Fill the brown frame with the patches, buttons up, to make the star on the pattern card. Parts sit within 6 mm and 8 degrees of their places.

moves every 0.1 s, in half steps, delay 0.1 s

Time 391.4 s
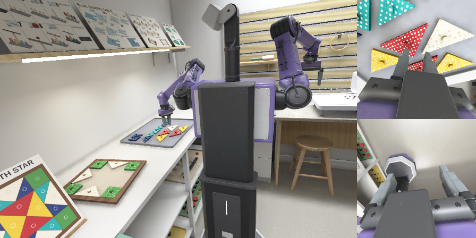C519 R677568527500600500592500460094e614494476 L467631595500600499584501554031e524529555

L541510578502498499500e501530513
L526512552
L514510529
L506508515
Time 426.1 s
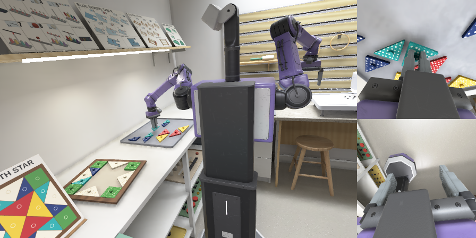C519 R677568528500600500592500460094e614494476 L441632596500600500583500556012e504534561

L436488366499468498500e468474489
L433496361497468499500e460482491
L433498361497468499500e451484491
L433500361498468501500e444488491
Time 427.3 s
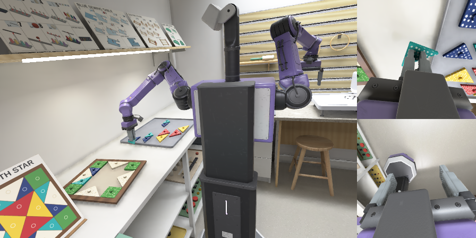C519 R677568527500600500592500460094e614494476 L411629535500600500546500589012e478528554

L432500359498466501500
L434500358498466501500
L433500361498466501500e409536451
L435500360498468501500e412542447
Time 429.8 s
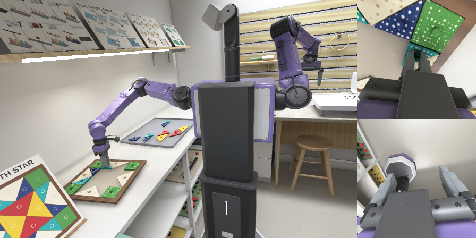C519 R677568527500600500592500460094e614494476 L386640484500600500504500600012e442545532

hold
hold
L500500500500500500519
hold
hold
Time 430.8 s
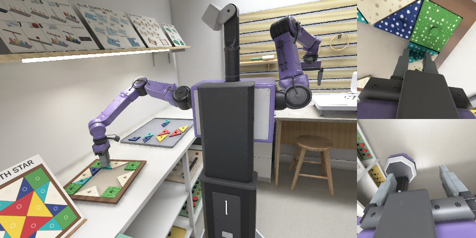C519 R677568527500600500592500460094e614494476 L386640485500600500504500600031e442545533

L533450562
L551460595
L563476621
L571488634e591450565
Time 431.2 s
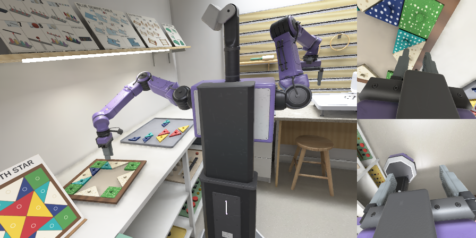C519 R677568527500600500592500460094e614494476 L390632494500600500504500600031e448539538

L575496641e596458562
L577498640e599464558
L578500642e601466550
L578500642e600472544
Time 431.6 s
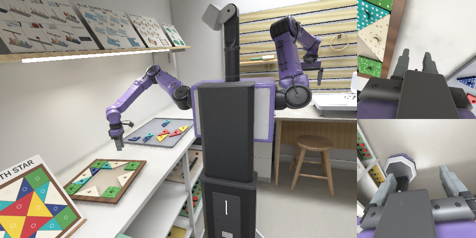C519 R677568527500600500592500460094e614494476 L401631515500600500504500600031e462531548

L576500643e598478538
L576500643e597484532
L576500643e594488526
L575500641e592492523
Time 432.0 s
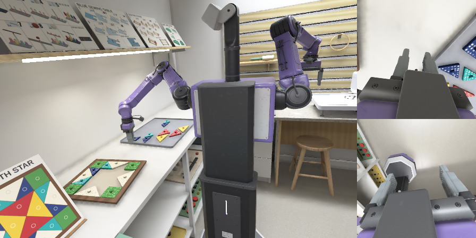C519 R677568527500600500592500460094e614493476 L413631537500600500504500600031e477528554

L571502634e583498519
L567504623e569502515
L555508602502502499500e553506511
L542512577
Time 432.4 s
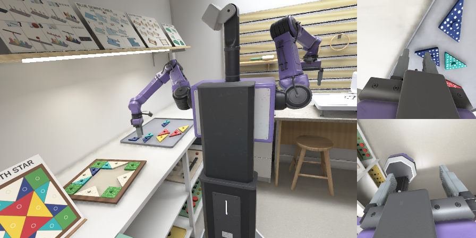C519 R677568528500600500592500460094e614494476 L423631557500600499504501600031e490527557

L528514553
hold
L508508514
L503504505
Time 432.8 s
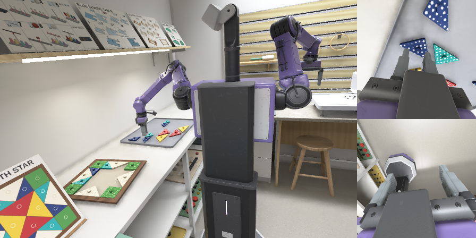C519 R677568528500600500592500460094e614494476 L428633565500600500505500600031e495528559

hold
hold
hold
L499516503
L499530503
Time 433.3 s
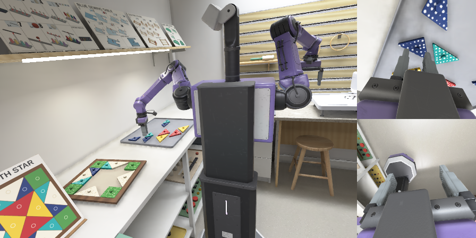C519 R677568527500600500592500460094e614494476 L428633565500600500505500600031e495528559

L499540503
L499540503
L500530500
L500520500
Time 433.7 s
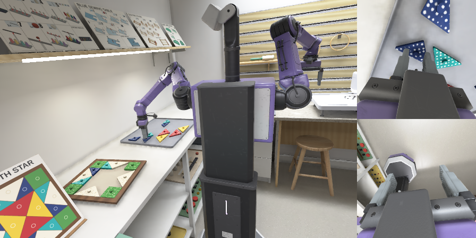C519 R677568528500600500592500460094e614494476 L428639566500600500505500600031e493531560

hold
L500504500
L500502500
L500502500500500500468
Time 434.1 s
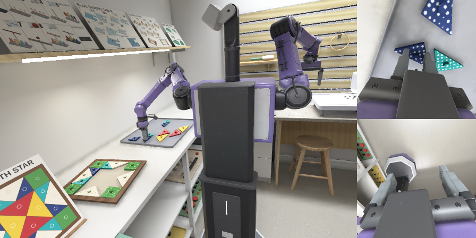C519 R677568527500600500592500460094e614494476 L428641566500600500505500600031e492532560

hold
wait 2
L500496500
L500484500
L499468498e514486496
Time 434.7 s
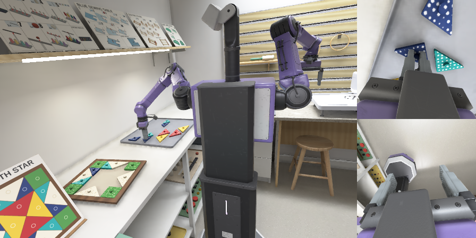C519 R677568527500600500592500460094e614494476 L428641566500600500505500600012e492532560

L496450489500502500500e517476493
L490438471500504500500e514468488
L476442438500508500500e495466484
L462454406500512500500e473470481
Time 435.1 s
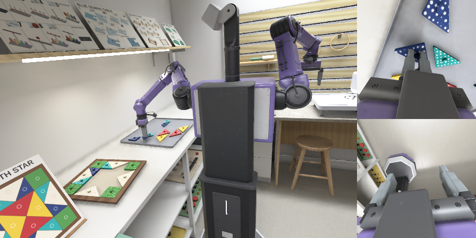C519 R677568528500600500592500460094e614493476 L427635565500600500505500600012e494529559

L451474380499516498500e452480481
L446488367499518498500e436488482
L445496361500520500500e429496481
L444498359498520501500
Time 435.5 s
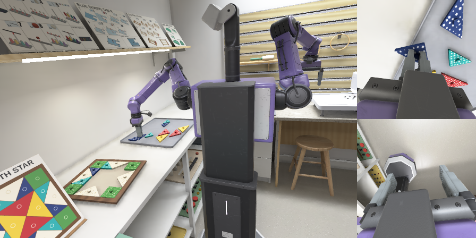C519 R677568527500600500592500460094e614494476 L421629549500600501513499599012e488525556

L444500359498518501500
L444500359498518501500
L444500359498518501500e412516468
L444500359498520501500e410522464
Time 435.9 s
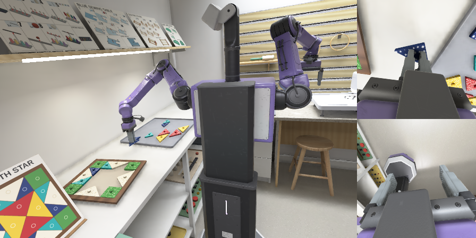C519 R677568528500600500592500460094e614494476 L412629529500600500523499597012e476525552

L444500359498520501500e411528462
L444500359500520500500e409532455
L444500359500520500500e411538450
L444500359500518500500
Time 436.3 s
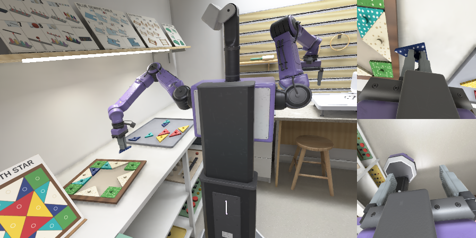C519 R677568528500600500592500460094e614493476 L404629508501600500533500595012e462529547

L444500359498518501500
L444500359499518503500
L445500361499520503500
L444500359499520503500
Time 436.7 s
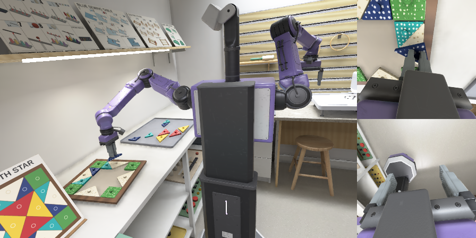C519 R677568527500600500592500460094e614494476 L395629487501600500542499591012e449536538

L442500360498520501500
L442500360498520501500
L443502362498520501500
L444504364498520501500
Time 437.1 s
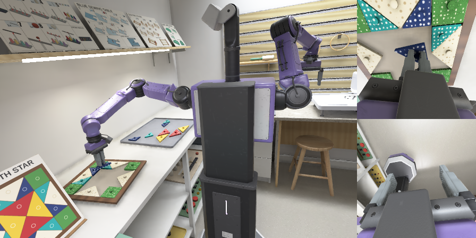C519 R677568527500600500592500460094e614494476 L387629468500600500549499587012e437547526

L450508374500518500500e461606393
L456514389501516502500e474588392
L468520417
L479526448
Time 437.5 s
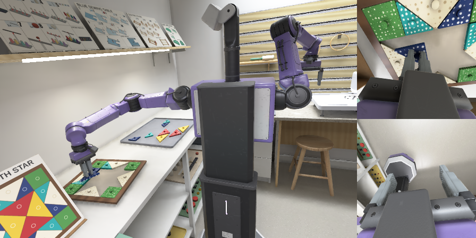C519 R677568527500600500592500460094e614494476 L378630446502600500559499581012e431564511

L489524474499502503500
L495518491
hold
hold
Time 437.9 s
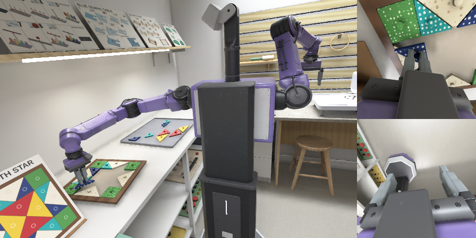C519 R677568527500600500592500460094e614494476 L376634440500600500561500579012e430569503

hold
hold
L500510500
L500520500500502500500
L500528500
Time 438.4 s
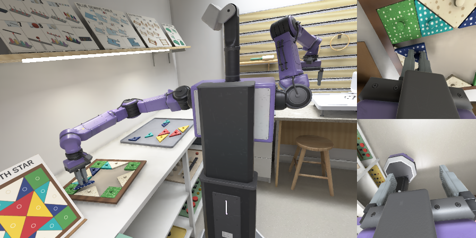C519 R677568527500600500592500460094e614494476 L376635440500600500561500579012e430569503

L499530498
L494526494
L492520491
L492512491
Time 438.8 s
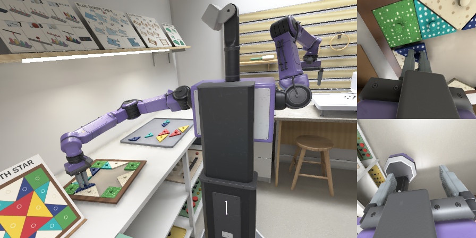C519 R677568527500600500592500460094e614494476 L376639439500600500562500579012e430570502

hold
hold
L499500498
hold
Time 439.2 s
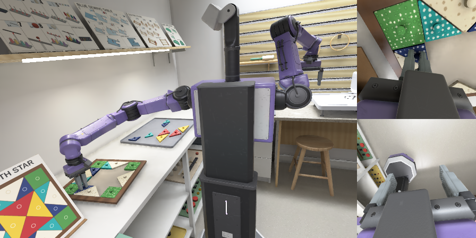C519 R677568527500600500592500460094e614494476 L375640438500600500562500579012e430571500

hold
L500500500500500500520
hold
hold
hold
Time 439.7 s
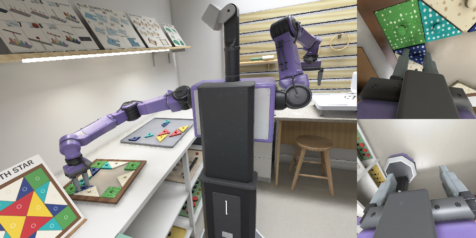C519 R677568527500600500592500460094e614494476 L375640438500600500562500579032e430571500

L500498500
L500484500
L501468502
L506454522
L512448549
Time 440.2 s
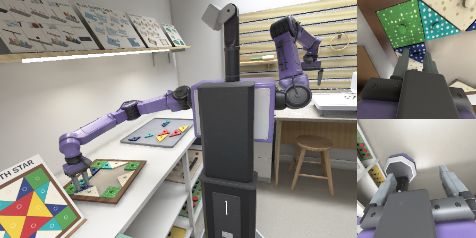C519 R677568527500600500592500460094e614494476 L375638438500600500562500579032e430571500

L520454586
L527468618
L533482640
L537492652e544400611
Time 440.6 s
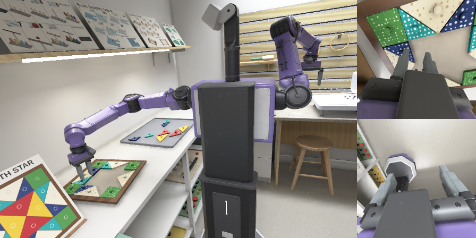C519 R677568527500600500592500460094e614494476 L377632451499600500562501579032e431564511

L539496655
L539498658
L538498656
L539500658
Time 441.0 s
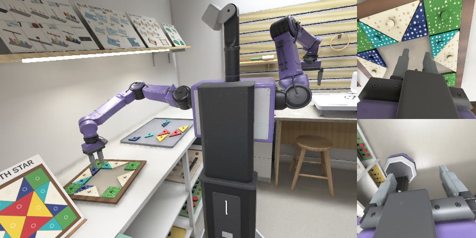C519 R677568527500600500592500460094e614494476 L383631473499600500562501579032e438549528

L539500658
L538500656
L538500656
L538500656502500499500
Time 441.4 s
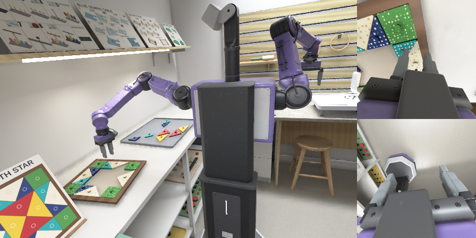C519 R677568528500600500592500460094e614494476 L388631497500600499562501579032e448538539

L538500656e574470552
L538500656e572480548
L538500654e571488547
L537500655
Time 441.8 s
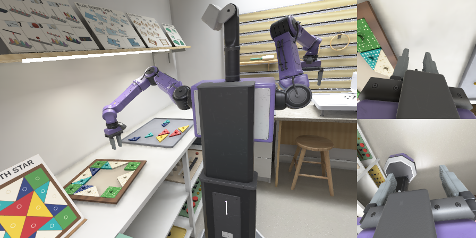C519 R677568527500600500592500460094e614494476 L393631517500600500562500579032e459533547

L537500655
L537500655
L538500656e554502529
L537500652e549512529
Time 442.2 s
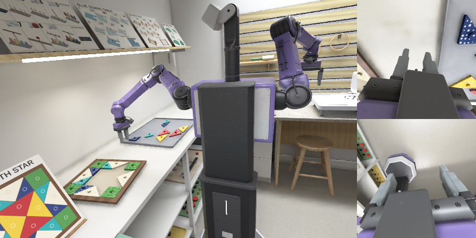C519 R677568527500600500592500460094e614494476 L399631544500600500562500579032e469532552

L534502642
L531506625
L524510597
L518512571
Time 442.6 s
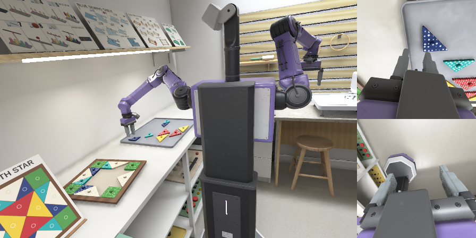C519 R677568528500600500592500460094e614494476 L404631565500600500562500579032e476534556

L511512542
L504510523
hold
hold
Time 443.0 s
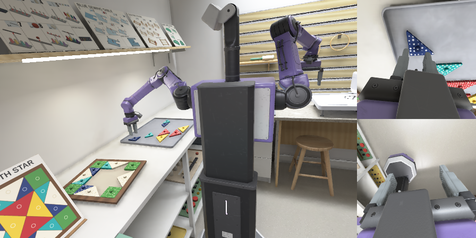C519 R677568528500600500592500460094e614494476 L406633572500600500562500579032e477536558

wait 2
L503514501
L503530501
L503540501
L501540502e494526506
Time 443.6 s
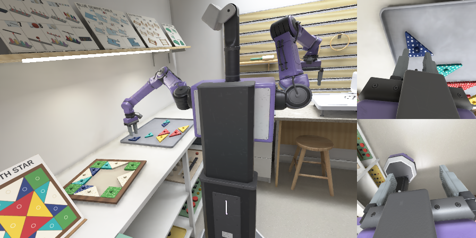C519 R677568527500600500592500460094e614494476 L406635572500600500562500579032e476537558

L500530500
L500520500
L500512500
hold
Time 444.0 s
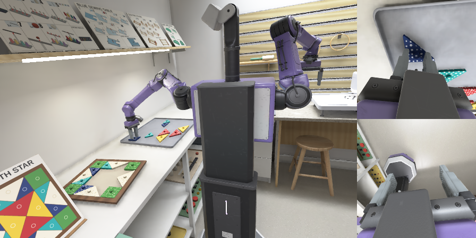C519 R677568528500600500592500460094e614494476 L406640572500600500562500579032e475540558

L500502500
L500500500500500500468
hold
hold
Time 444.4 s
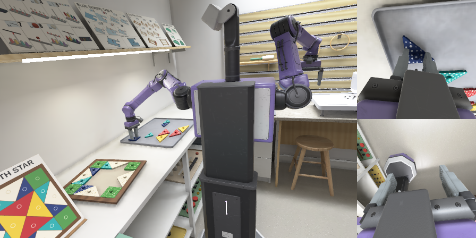C519 R677568527500600500592500460094e614494476 L406641572500600500562500579032e475540559

hold
L500496500
L500484500
L501468497
L501448486
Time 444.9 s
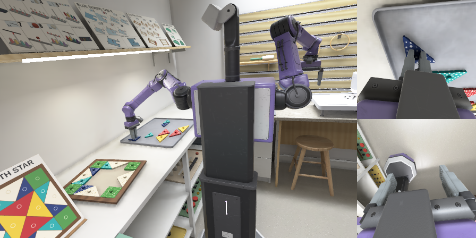C519 R677568527500600500592500460094e614494476 L406641572500600500562500579012e475540558

L502436467500498500500
L501442430500496500500e516454488
L503456394500494500500e511456487
L502474365499492498500e500464484
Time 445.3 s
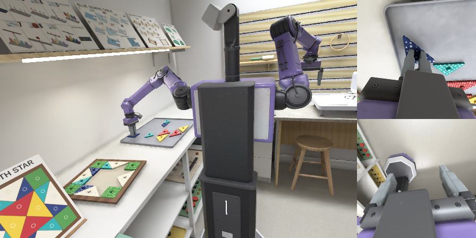C519 R677568528500600500592500460094e614494476 L406633570500600500561500579012e477534557

L503486350499492498500e489468481
L503496346499492498500e479476480
L504498343500492500500e472482479
L504500343498492501500
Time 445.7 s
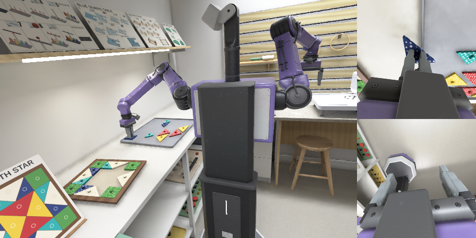C519 R677568527500600500592500460094e614494476 L406629551500600500559500581012e477529555

L504500343498492501500
L505500342497492499500
L505500345499492498500
L505500345500492500500e441510470
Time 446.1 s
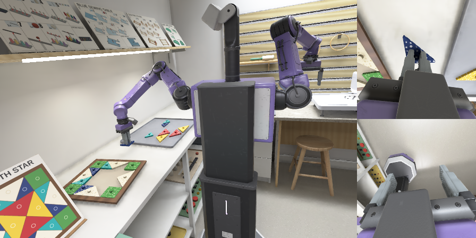C519 R677568528500600500592500460094e614494476 L406629527500600501555500583012e471527551

L505500345500492500500
L505502345498492501500
L503502346498492501500
L503508357498492501500
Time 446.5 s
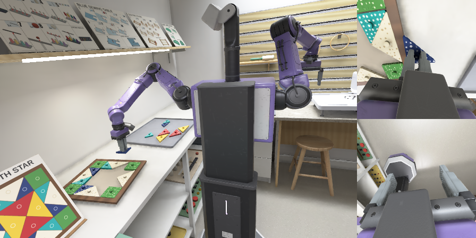C519 R677568527500600500592500460094e614494476 L407629501500600501551499586012e461529546

L504514375
L503524410498496501500
L502530443
L501526474
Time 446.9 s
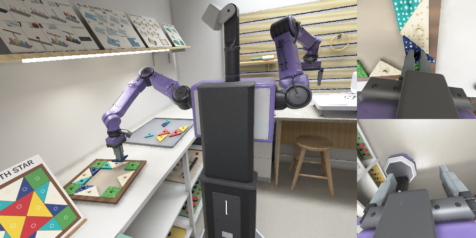C519 R677568527500600500592500460094e614494476 L407631481500600501548500588012e451533539

L500518488500498500500
hold
hold
L500502500
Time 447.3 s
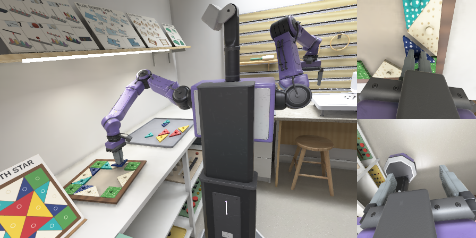C519 R677568528500600500592500460094e614494476 L408634478500600500547500588012e448536537

hold
hold
L500510500
L502520499
L502528499
